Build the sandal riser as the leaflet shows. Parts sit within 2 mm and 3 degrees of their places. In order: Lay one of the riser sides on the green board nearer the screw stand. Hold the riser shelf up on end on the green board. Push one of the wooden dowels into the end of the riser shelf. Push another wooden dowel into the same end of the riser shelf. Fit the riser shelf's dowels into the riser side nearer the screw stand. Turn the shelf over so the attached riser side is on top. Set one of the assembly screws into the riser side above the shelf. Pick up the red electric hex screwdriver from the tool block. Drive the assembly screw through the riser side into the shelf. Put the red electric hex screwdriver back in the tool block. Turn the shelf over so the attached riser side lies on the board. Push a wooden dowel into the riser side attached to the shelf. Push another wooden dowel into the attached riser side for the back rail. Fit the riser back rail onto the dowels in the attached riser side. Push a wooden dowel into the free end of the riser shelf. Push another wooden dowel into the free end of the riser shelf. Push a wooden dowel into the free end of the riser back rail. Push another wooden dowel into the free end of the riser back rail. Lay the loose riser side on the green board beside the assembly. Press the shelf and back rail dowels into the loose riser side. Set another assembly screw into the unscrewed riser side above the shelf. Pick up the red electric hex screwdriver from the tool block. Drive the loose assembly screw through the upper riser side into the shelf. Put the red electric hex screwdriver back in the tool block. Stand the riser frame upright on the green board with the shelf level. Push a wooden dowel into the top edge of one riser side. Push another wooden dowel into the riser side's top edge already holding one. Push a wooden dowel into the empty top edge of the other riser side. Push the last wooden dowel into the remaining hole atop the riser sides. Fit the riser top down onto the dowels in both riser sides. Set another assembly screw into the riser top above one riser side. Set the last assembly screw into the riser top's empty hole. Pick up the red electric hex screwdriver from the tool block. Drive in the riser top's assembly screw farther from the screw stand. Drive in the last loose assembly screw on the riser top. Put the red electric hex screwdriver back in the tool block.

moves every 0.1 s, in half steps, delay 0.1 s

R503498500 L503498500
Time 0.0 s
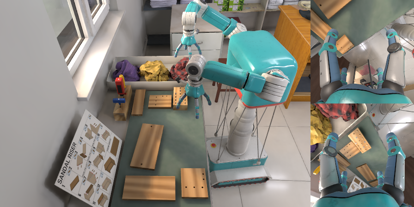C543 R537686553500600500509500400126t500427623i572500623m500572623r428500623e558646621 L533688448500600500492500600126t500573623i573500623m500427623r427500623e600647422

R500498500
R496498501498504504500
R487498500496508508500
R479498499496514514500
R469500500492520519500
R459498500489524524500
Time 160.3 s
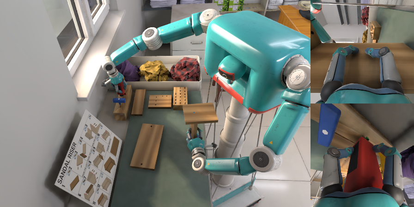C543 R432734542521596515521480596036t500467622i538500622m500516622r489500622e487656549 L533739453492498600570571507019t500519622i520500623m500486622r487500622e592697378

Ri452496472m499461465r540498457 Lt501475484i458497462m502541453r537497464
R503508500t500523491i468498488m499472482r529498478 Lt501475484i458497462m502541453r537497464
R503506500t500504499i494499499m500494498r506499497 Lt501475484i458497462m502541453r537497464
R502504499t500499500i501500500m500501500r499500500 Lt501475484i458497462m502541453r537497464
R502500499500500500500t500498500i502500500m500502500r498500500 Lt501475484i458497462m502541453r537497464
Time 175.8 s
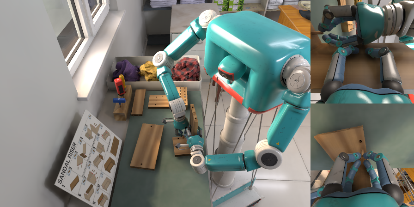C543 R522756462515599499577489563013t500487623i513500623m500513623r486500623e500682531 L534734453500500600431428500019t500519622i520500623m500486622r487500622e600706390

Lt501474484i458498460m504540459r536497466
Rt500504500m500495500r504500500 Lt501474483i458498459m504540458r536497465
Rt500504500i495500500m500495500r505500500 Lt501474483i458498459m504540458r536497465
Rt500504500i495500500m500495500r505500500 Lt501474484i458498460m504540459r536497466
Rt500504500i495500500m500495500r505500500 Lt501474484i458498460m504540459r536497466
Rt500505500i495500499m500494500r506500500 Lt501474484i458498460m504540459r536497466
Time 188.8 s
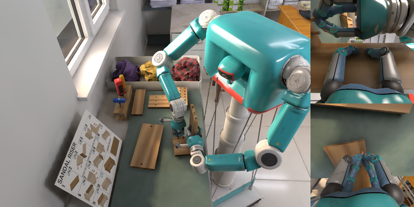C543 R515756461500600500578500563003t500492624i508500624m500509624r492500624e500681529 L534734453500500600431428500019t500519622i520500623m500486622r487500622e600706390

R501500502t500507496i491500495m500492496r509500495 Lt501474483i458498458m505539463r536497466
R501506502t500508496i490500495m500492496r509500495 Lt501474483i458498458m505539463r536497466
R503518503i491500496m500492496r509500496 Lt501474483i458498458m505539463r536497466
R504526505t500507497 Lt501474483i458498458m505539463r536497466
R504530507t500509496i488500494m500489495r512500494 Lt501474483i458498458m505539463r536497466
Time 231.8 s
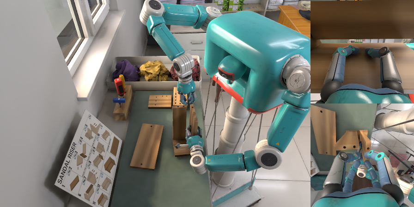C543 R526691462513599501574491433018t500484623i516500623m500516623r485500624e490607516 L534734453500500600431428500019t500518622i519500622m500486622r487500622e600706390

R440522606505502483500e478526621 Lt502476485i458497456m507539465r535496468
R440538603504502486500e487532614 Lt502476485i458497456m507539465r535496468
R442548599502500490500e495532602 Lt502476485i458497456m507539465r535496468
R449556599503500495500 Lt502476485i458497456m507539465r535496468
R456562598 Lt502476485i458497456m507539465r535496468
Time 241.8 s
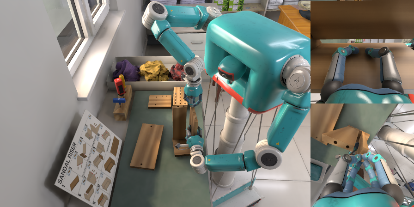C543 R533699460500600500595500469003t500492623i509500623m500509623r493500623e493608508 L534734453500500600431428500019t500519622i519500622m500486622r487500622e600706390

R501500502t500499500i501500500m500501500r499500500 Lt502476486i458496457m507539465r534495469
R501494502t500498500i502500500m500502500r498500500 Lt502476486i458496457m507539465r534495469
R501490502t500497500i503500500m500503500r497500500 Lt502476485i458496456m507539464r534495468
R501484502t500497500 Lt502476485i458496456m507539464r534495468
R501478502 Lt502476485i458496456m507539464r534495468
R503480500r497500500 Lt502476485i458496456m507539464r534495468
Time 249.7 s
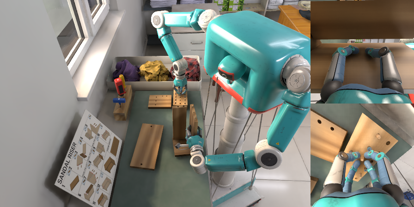C543 R525755548500600500595500468018t500484623i515500623m500516623r484500623e501647589 L534734453500500600431428500019t500519622i519500622m500486622r487500622e600706390

Lt502476485i458496456m507539464r534495469
Lt502476485i458496456m507539464r534495469
Lt502476485i458496456m507539464r534495469
Rt500505500i495500500m500495500r505500500 Lt502476485i458496456m507539464r534495469
Lt502476485i458496456m507539464r534495469
Rt500505500i495500500m500495500r505500500 Lt502476485i458496456m507539464r534495469
Rt500505500i495500500m500495500r506500500 Lt502476485i458496456m507539464r534495469
Rt500505500i495500500m500495500r506500500 Lt502476485i458496456m507539464r534495469
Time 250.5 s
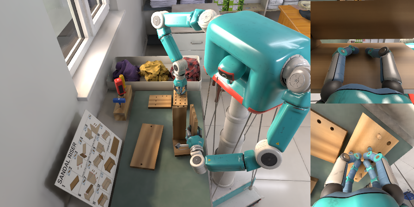C543 R525756548500600500595500468010t500489623i511500623m500512623r488500623e501647589 L534734453500500600431428500019t500519622i519500622m500486622r487500622e600706390

Rt500505500i495500500m500495500r506500500 Lt502476485i458496456m507539464r534495469
Rt500501499i498500499m500498499r502500499 Lt502476485i458496456m507539464r534495469
R501498502t500504497i492500496m500493496r507500496 Lt502476485i458496456m507539464r534495469
Rt500508494i488500492m500488492r512500492 Lt502476485i458496456m507539464r534495469
Rt500510494i485500491m500486491r515500491 Lt502476485i458496456m507539464r534495469
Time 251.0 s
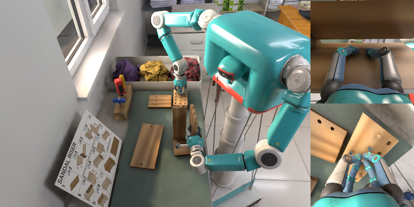C543 R525756548500600500595500468005t500491624i509500624m500510624r491500624e501647589 L534734453500500600431428500019t500519622i519500622m500486622r487500622e600706390

Rr514500492 Lt502476485i458496456m507539464r534495469
Ri487500492 Lt502476485i458496456m507539464r534495469
Rm500487493 Lt502476485i458496456m507539464r534495469
Lt502476485i458496456m507539464r534495469
Lt502476485i458496456m507539464r534495469
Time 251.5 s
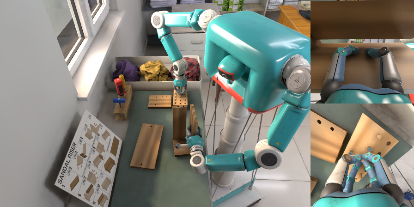C543 R525756548500600500595500468003t500492623i508500623m500509623r492500623e501647589 L534734453500500600431428500019t500519622i519500622m500486622r487500622e600706390

R500494500 Lt502476485i458496456m507539464r534495469
R500486500 Lt502476485i458496456m507539464r534495469
R499472498500498500500 Lt502476485i458496456m507539464r534495469
R495458494 Lt502476485i458496456m507539464r534495469
R482448481499498498500 Lt502476485i458496457m507539465r534495470
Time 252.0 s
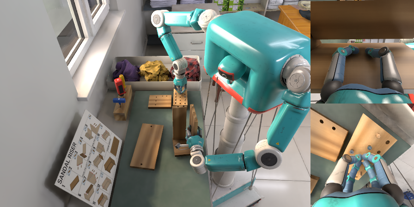C543 R524753548500600500595500469003t500492623i508500623m500509623r492500623e501645589 L534734453500500600431428500019t500519622i519500622m500486622r487500622e600706390

R460446460500496497500 Lt502476485i458496457m507539465r534495470
R445446439501494494500 Lt502476485i458496457m507539465r534495470
R437442420499492493500 Lt502476485i458496457m507539465r534495470
R439436410499492493500 Lt502476485i458496456m507539464r534495469
R450430404501490494500 Lt502476485i458496456m507539464r534495469
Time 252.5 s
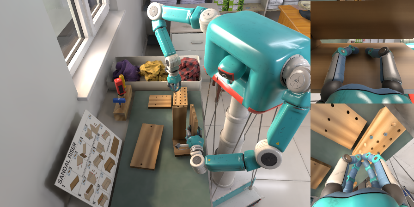C543 R513739535504600499596496473003t500492623i508500623m500509623r492500623e495633582 L534734453500500600431428500019t500519622i519500622m500486622r487500622e600706390

R464422403501490494500e468446420 Lt502476485i458496457m507539465r534495470
R480416403501490494500 Lt502476485i458496457m507539465r534495470
R493414403499490496500 Lt502476485i458496457m507539465r534495470
R504412404499490496500 Lt502476485i458496457m507539465r534495470
R514412406499490498500 Lt502476485i458496457m507539465r534495470
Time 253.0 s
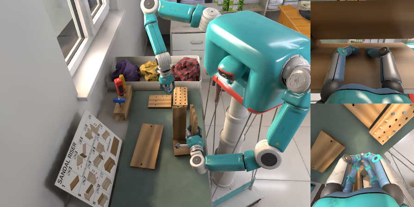C543 R505718509509600500598492483003t500492623i508500623m500509623r492500623e487618563 L534734453500500600431428500019t500519622i519500622m500486622r487500622e600706390

R524414406500490500500 Lt502476485i458496457m507539465r534495470
R532416404498488501500 Lt502476485i458496457m507539465r534495470
R540420403497486503500e507454411 Lt502476485i458496457m507539465r534495470
R545432404498486504500 Lt502476485i458496457m507539465r534495470
R552448403499484508500 Lt502476485i458496457m507539465r534495470
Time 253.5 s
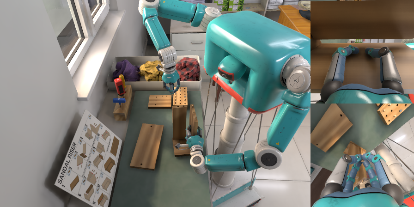C543 R511696483508600500599492494003t500492623i508500623m500509623r492500623e487606542 L534734453500500600431428500019t500519622i519500622m500486622r487500622e600706390

R549472411498484510500 Lt502476485i458496457m507539465r534495470
R540502431498486510500 Lt502476485i458496457m507539465r534495470
R526520456498490507500e512510436 Lt502476485i458496457m507539465r534495470
R514524479t500508496r514500492e506510464 Lt502476485i458496457m507539465r534495470
R505516496 Lt502476485i458496457m507539465r534495470
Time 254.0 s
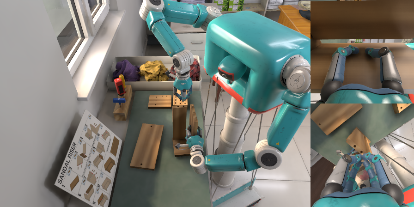C543 R522691462501600500600499507003t500492623i508500623m500509623r492500623e491604518 L534734453500500600431428500019t500519622i519500622m500486622r487500622e600706390

Lt502476485i458496457m507539465r534495470
R501500502 Lt502476485i458496457m507539465r534495470
Lt502476485i458496457m507539465r534495470
Lt502476485i458496457m507539465r534495470
R501498502 Lt502476485i458496457m507539465r534495470
R501500502 Lt502476485i458496457m507539465r534495470
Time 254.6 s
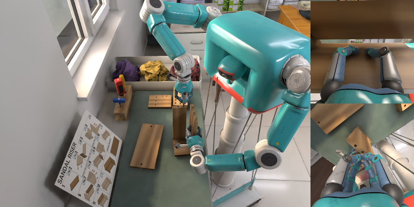C543 R523694462501600500600499507003t500492623i508500623m500509623r492500623e491605517 L534734453500500600431428500019t500519622i519500622m500486622r487500622e600706390

R503504503 Lt502476485i458496457m507539465r534495470
R503508503 Lt502476485i458496457m507539465r534495470
R503512503501498502500 Lt502476485i458496457m507539465r534495470
R503512500 Lt502476485i458496457m507539465r534495470
R503510500 Lt502476485i458496457m507539465r534495470
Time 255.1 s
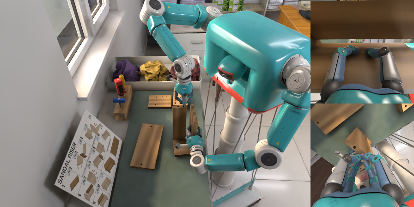C543 R523696462500600500600500508003t500492623i508500623m500509623r492500623e491606516 L534734453500500600431428500019t500519622i519500622m500486622r487500622e600706390

R501506502 Lt502476485i458496457m507539465r534495470
R503504503 Lt502476485i458496457m507539465r534495470
Lt502476485i458496457m507539465r534495470
Lt502476485i458496457m507539465r534495470
Lt502476485i458496457m507539465r534495470
Lt502476485i458496457m507539465r534495470
Rt500505497i493500496m500493496r508500495 Lt502476485i458496457m507539465r534495470
R501500502t500501500i499500500m500499500r501500500 Lt502476485i458496457m507539465r534495470
R501496502t500499500i501500500m500501500r499500500 Lt502476485i458496457m507539465r534495470
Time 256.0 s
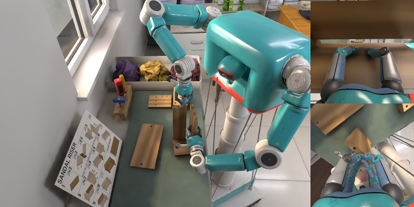C543 R523698462500600500600500508003t500492623i509500623m500509623r492500623e490607515 L534734453500500600431428500019t500519622i519500622m500486622r487500622e600706390

R501492502t500497500i502500500m500503500r497500500 Lt502476485i458496457m507539465r534495470
R501486502t500496499i503500499m500503499r497500499 Lt502476485i458496457m507539465r534495470
R502480499 Lt502476485i458496457m507539465r534495470
R503478500t500498500i502500500r497500500 Lt502476485i458496457m507539465r534495470
R501482502 Lt502476485i458496457m507539465r534495470
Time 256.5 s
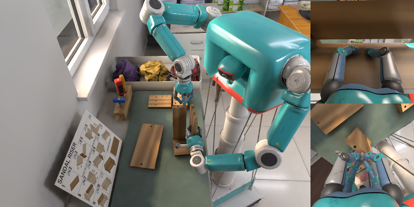C543 R523695462500600500600500508011t500488623i512500622m500512622r489500623e491606516 L534734453500500600431428500019t500519622i519500622m500486622r487500622e600706390

R501488502m500501501 Lt502476485i458496457m507539465r534495470
Ri501500500 Lt502476485i458496457m507539465r534495470
Lt502476485i458496457m507539465r534495470
Lt502476485i458496457m507539465r534495470
Lt502476485i458496457m507539465r534495470
Rt500505500i496500500m500494500r505500500 Lt502476485i458496457m507539465r534495470
Lt502476485i458496457m507539465r534495470
Rt500505500i496500500r505500500 Lt502476485i458496457m507539465r534495470
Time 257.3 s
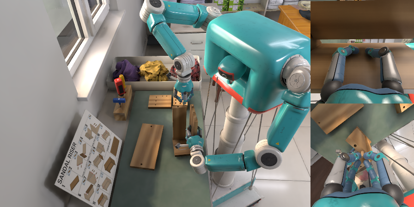C543 R523693462500600500600500508011t500488623i513500623m500513624r487500623e491604517 L534734453500500600431428500019t500519622i519500622m500486622r487500622e600706390

Rt500505500i495500500m500494499r506500499 Lt502476485i458496457m507539465r534495470
Rt500505500i495500500m500494499r506500499 Lt502476485i458496457m507539465r534495470
Rt500505500i495500500r506500500 Lt502476485i458496457m507539465r534495470
Rt500503499i495500499m500496499r505500499 Lt502476485i458496457m507539465r534495470
R503500500t500506497i492500496m500492496r509500496 Lt502476485i458496457m507539465r534495470
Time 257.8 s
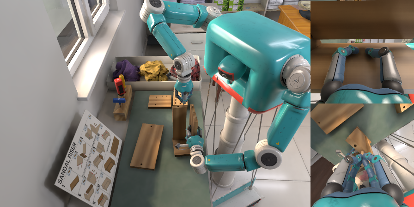C543 R523693462500600500600500508000t500494624i509500624m500507624r492500625e491604517 L534734453500500600431428500019t500519622i519500622m500486622r487500622e600706390

R503506500t500507497i491500496m500491496r509500495 Lt502476485i458496457m507539465r534495470
R501518502t500507497r509500495 Lt502476485i458496457m507539465r534495470
R501530504i492500496m500491496 Lt502476485i458496457m507539465r534495470
R504542507t500509495i489500493m500488493r512500493 Lt502476485i458496457m507539465r534495470
R505550509i489500494r511500494e497528484 Lt502476485i458496457m507539465r534495470
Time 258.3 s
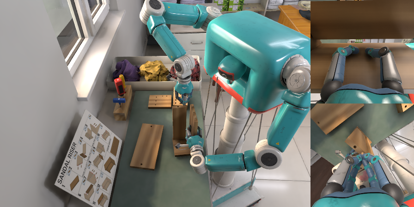C543 R523696462500600500600500508000t500494625i507500624m500507625r494500624e490606516 L534734453500500600431428500019t500519622i519500622m500486622r487500622e600705390

R503548510t500510494i488500493m500486492r512500493 Lt502476485i458496457m507539465r534495470
R503540510i487500493 Lt502476485i458496457m507539465r534495470
R502528512 Lt502476485i458496457m507539465r534495470
R498498501500500500500 Lt502476485i458496457m507539465r534495470
Lt502476485i458496457m507539465r534495470
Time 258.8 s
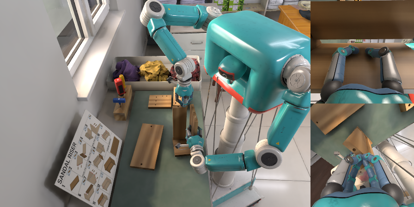C543 R523700462499600499600501508000t500494624i507500623m500507624r494500623e490608515 L534734453500500600431428500019t500519622i519500622m500486622r487500622e600705390

Rt500510495i487500493m500484492r513500493 L500496500t502476485i458496457m507539465r534495470
Rt500508496i491500496m500488494r509500496 Lt502476485i458496457m507539465r534495470
Lt502476485i458496457m507539465r534495470
Rt500507497i493500497m500491496r507500497 Lt502476485i458496457m507539465r534495470
R501502502t500503499i498500499m500496498r503500498 Lt502476485i458496457m507539465r534495470
R500498500t500500499i502500500m500501500r500500499 Lt502476485i458496457m507539465r534495470
R500490500t500499499i503500500m500502500r499500499 Lt502476485i458496457m507539465r534495470
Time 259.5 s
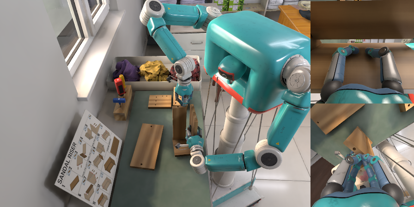C543 R523698462499600498600501508001t500493625i505500623m500507625r494500624e490607515 L534734453500500600431428500019t500519622i519500622m500486622r487500622e600706390

R501484502t500497499i505500500m500504499r497500499 Lt502476485i458496457m507539465r534495470
R501482502t500492498i510500500m500508498r492500499 Lt502476485i458496457m507539465r534495470
R501484502i508500500 Lt502476485i458496457m507539465r534495470
Rt500495499m500505499 Lt502476485i458496457m507539465r534495470
Lt502476485i458496457m507539465r534494470
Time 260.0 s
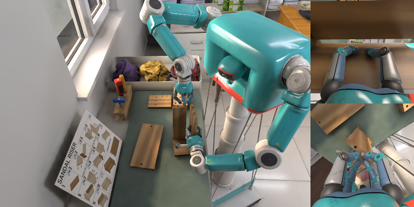C543 R522695462499600498600501508016t500485623i514500623m500514623r487500622e490606516 L534734453500500600431428500019t500519622i519500622m500486622r487500622e600706390

Lt502476485i458496457m507539465r534494470
Lt502476485i458496457m507539465r534494470
R503496503 Lt502476485i458496457m507539465r534494470
R497492515500500497500 Lt502476485i458496457m507539465r534494470
R485486533503500495500 Lt502476485i458496457m507539465r534494470
R471492560505500491500 Lt502476485i458496457m507539465r534494470
R462504583505500488500e481504590 Lt502476485i458496457m507539465r534494470
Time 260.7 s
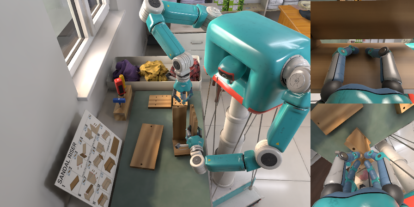C543 R521694465501600500600499508018t500484623i515500623m500516623r485500623e489605521 L534734453500500600431428500019t500519622i519500622m500486622r487500622e600706390

R461528594505500488500e482518595 Lt502476485i458496457m507539465r534494470
R464554594504500489500e486534584 Lt502476485i458496457m507539465r534494470
R474576591505500493500 Lt502476485i458496457m507539465r534494470
R486586587503500497500 Lt502476485i458496457m507539465r534494470
R499592584 Lt502476485i458496457m507539465r534494470
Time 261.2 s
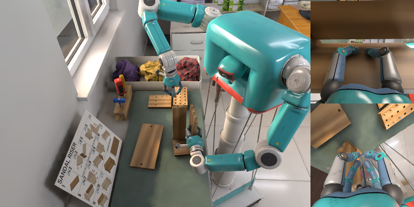C543 R511705489511599504599488508018t500484623i515500623m500516623r485500623e485611543 L534734453500500600431428500019t500519622i519500622m500486622r487500622e600705390

R510592582498500504500 Lt502476485i458496457m507539465r534494470
R523590582498500507500 Lt502476485i458496457m507539465r534494470
R534586583498500507500 Lt502476485i458496457m507539465r534494470
R546580584496500508500 Lt502476485i458496457m507539465r534494470
R556572584498500510500 Lt502476485i458496457m507539465r534494470
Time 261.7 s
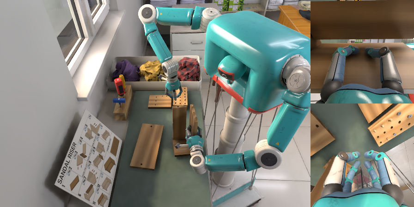C543 R515730511508600503599491508018t500484623i515500623m500516623r485500623e484629557 L534734453500500600431428500019t500519622i519500622m500486622r487500622e600705390

R561562582498498510500 Lt502476485i458496457m507539465r534494470
R559552573496498508500 Lt502476485i458496457m507539464r534494470
R549536553498500507500 Lt502476485i458496457m507539464r534494470
R533520535498500504500 Lt502476485i458496457m507539465r534494470
R515508516 Lt502476485i458496457m507539465r534494470
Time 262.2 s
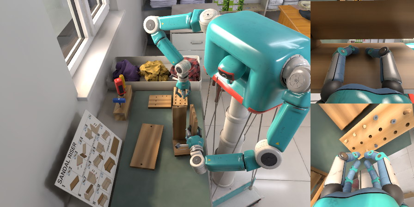C543 R529746531501600501600499508018t500484623i515500623m500516623r485500623e490647571 L534734453500500600431428500019t500519622i519500622m500486622r487500622e600705390

R504500505498500501500 Lt502476485i458496457m507539464r534494470
R500498500 Lt502476485i458496457m507539464r534494470
Lt502476485i458496457m507539464r534494470
Lt502476485i458496457m507539465r534494470
R500504500 Lt502476485i458496457m507539465r534494470
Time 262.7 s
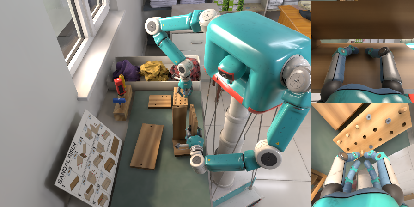C543 R531748533500600500600500508018t500484623i515500623m500516623r485500623e492649574 L534734453500500600431428500019t500519622i519500622m500486622r487500622e600705390

R500512500 Lt502476485i458496457m507539465r534494470
R503520500 Lt502476485i458496457m507539464r534494470
R503526500 Lt502476485i458496457m507539464r534494470
R503524500 Lt502476485i458496457m507539464r534494470
R501520502 Lt502476485i458496457m507539464r534494470
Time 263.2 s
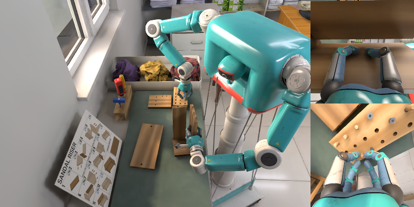C543 R531753533500600500600500508018t500484623i515500623m500516623r485500623e492652573 L534734453500500600431428500019t500519622i519500622m500486622r487500622e600705390

R501514502 Lt502476485i458496457m507539464r534494470
R500508500 Lt502476485i458496457m507539464r534494470
Lt502476485i458496457m507539464r534494470
Lt502476485i458496457m507539464r534494470
Lt502476485i458496457m507539464r534494470
Lt502476485i458496457m507539464r534494470
Rt500504500i496500500m500496500r503500500 Lt502476485i458496457m507539464r534494470
Rt500505500m500495500r504500500 Lt502476485i458496457m507539464r534494470
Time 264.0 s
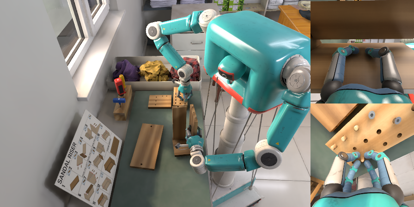C543 R531756532500600500600500508018t500484623i515500623m500516623r485500623e493655572 L534734453500500600431428500019t500519622i519500622m500486622r487500622e600705390

Rt500505500i495500500 Lt502476485i458496457m507539464r534494470
Rt500505500i495500500m500495500r504500500 Lt502476485i458496457m507539464r534494470
Rt500505500i495500500m500495500r504500500 Lt502476485i458496457m507539464r534494470
Rt500505500i495500500m500495500r504500500 Lt502476485i458496457m507539464r534494470
Rt500500499m500499500r505500500 Lt502476485i458496457m507539464r534494470
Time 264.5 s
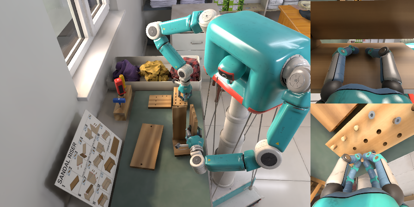C543 R531756533500600500600500508006t500491624i510500623m500510624r489500623e493655572 L534734453500500600431428500019t500519622i519500622m500486622r487500622e600705390

Rt500503498i496500498m500496498r503500499 Lt502476485i458496457m507539464r534494470
Rt500507496i491500495m500491495r507500496 Lt502476485i458496457m507539464r534494470
Rt500510495i487500492m500486492r512500493 Lt502476485i458496457m507539464r534494470
Rt500510494i486500491m500485491r513500491 Lt502476485i458496457m507539464r534494470
Rt500509495r513500492 Lt502476485i458496457m507539464r534494470
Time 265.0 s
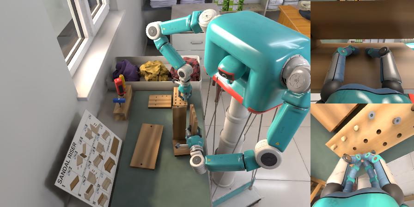C543 R531756533500600500600500508003t500492623i508500623m500509624r491500623e493655572 L534734453500500600431428500019t500519622i519500622m500486622r487500622e600705390

Ri487500492 Lt502476485i458496457m507539464r534494470
Rr512500493 Lt502476485i458496457m507539464r534494470
Lt502476485i458496457m507539464r534494470
Lt502476484i458496457m507539464r534494470
R501496502 Lt502476484i458496457m507539464r534494470
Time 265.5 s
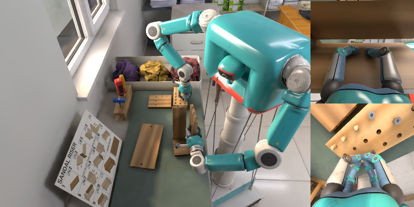C543 R531756533500600500600500508003t500493623i508500623m500509623r491500623e493655572 L534734453500500600431428500019t500519622i519500622m500486622r487500622e600705390

R501488502 Lt502476485i458496457m507539464r534494470
R500478500 Lt502476485i458496457m507539464r534494470
R496462495501502502500 Lt502476485i458496457m507539464r534494470
R486450489503506500500 Lt502476485i458496457m507539464r534494470
R466442471504514499500 Lt502476485i458496457m507539464r534494470
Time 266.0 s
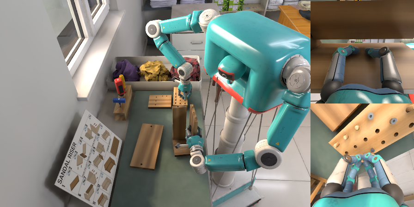C543 R531751532500600500600500508003t500493623i508500623m500509623r491500623e492652572 L534734453500500600431428500019t500518622i519500622m500486622r487500622e600705390

R444440453506524498500 Lt502476485i458496457m507539464r534494470
R430436433509534498500 Lt502476485i458496457m507539464r534494470
R428432422510540500500 Lt502476485i458496457m507539464r534494470
R437424417510542500500 Lt502476485i458496457m507539464r534494470
R449414415510542500500e483434439 Lt502476485i458496457m507539464r534494470
